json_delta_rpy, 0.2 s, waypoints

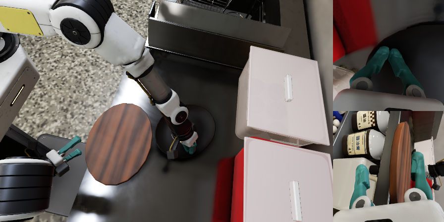R 246 51 812, 44 84 -31, 14 27 95, 72. L 620 130 830, 44 -22 -87, -77 39 -50, 0. Camera 519 -92 1514, -1 45 -89, 97 21 9

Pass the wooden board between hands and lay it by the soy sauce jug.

{"right": {"position": {"x": 0.3, "y": -0.3, "z": 0.0}}, "left": {"position": {"x": 11.6, "y": -33.3, "z": -0.2}, "rotation": {"roll": -0.1, "pitch": -0.1, "yaw": -0.1}}}
